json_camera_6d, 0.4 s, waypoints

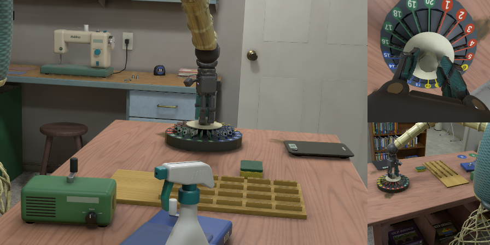R 73 -21 2059, -4 98 21, -21 -22 95, 52. Base. Camera 1271, 4 -98 -21
{"arm": {"position": [0.073, -0.021, 2.059], "rotation": [-0.978, 0.006, -0.209, -0.205, -0.217, 0.954], "gripper": 0.052}, "base": [0.000, 0.000, 0.000]}

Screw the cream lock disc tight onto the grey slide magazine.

{"arm": {"position": [0.073, -0.021, 2.058], "rotation": [-0.966, 0.015, -0.256, -0.253, -0.216, 0.943], "gripper": 0.026}, "base": [0.000, 0.000, 0.000]}
